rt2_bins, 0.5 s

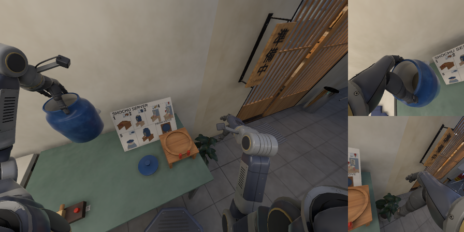R 456 -249 330, 34 15 -93, 88 -39 26, 96, tips 15 -12 123, 24 105 124, 6 106 125, -10 40 67, -22 39 60. L 492 418 485, -2 0 -100, -84 -54 1, 96, tips 16 13 122, 23 -115 120, 4 -114 123, -12 -113 119, -28 -105 101. Base. Camera 117 0 786, 69 -3 -72, -4 -100 0

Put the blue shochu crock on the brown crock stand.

0 128 128 128 128 128 128 0 128 128 128 128 128 128 128 128 128 128 128 128 128 128 128 126 86 146 127 126 53 0 131 127 128 128 128 128 127 127 128 127 127 128 128 128 128 128 128 128
